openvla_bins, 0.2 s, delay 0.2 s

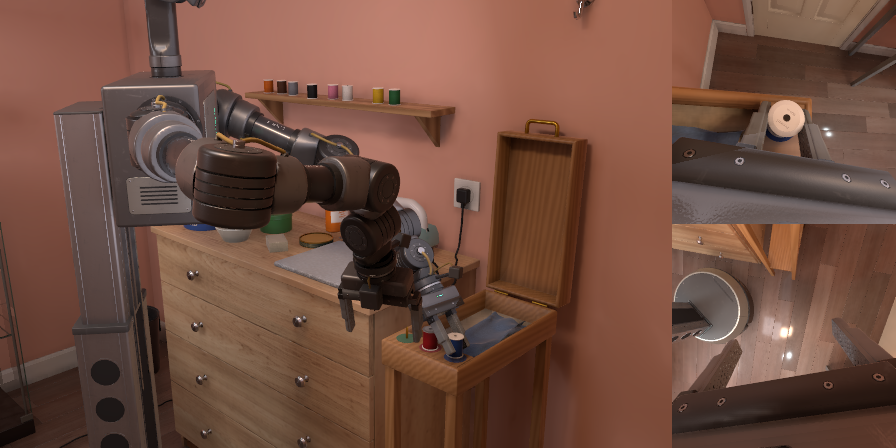R 81 179 1183, 13 84 53, 92 9 -37, 110. L 254 256 1451, 41 86 -29, -80 19 -57, 33. Base. Camera 1519, -2 -96 -29

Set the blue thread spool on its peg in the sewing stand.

128 128 128 128 128 128 254 128 128 128 129 128 127 113 128 128 128
